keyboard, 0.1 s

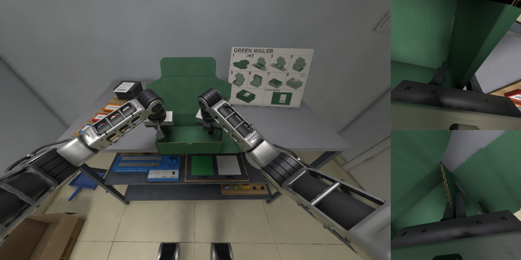R 72 435 418, 12 96 25, 91 -1 -41, 3. L -140 422 416, -1 94 34, -100 0 -3, 41. Base. Head 0 46. Camera 452, 0 71 70, 100 0 0

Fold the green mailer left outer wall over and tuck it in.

R> x2 L> a1 f1 x1
